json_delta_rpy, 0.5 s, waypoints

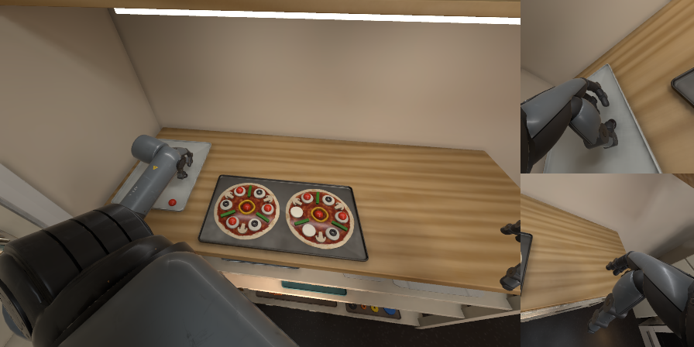R 488 -224 1094, 0 0 -100, 99 -12 0, 96, tips 17 -13 122, 29 106 123, 6 107 125, -18 107 121. L 349 595 890, 0 -1 -100, -80 -60 0, 17, tips 18 -23 107, 26 -70 109, 6 -44 75, -13 -40 67. Base. Head 38 48. Camera 112 49 1451, 53 41 -74, 62 -79 0

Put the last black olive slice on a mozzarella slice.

{"right": {"position": {"x": 0.3, "y": 0.1, "z": -0.1}, "rotation": {"roll": 0.1, "pitch": -0.2, "yaw": 0.9}}, "left": {"position": {"x": -11.9, "y": 7.4, "z": -7.0}, "rotation": {"roll": 0.0, "pitch": 0.2, "yaw": 0.1}, "grip": 0.19, "thumb": {"thumb_x": -0.1, "thumb_y": 0.1, "thumb_z": 0.0}, "index": {"index_x": -0.6, "index_y": -0.3, "index_z": 0.1}, "middle": {"middle_x": 0.0, "middle_y": 0.2, "middle_z": 0.3}, "ring": {"ring_x": -0.1, "ring_y": -0.5, "ring_z": 0.5}}, "base": {"forward": -0.1, "left": 0.0, "turn_left": 0.0}, "head": {"pan": -0.7, "tilt": 0.1}}
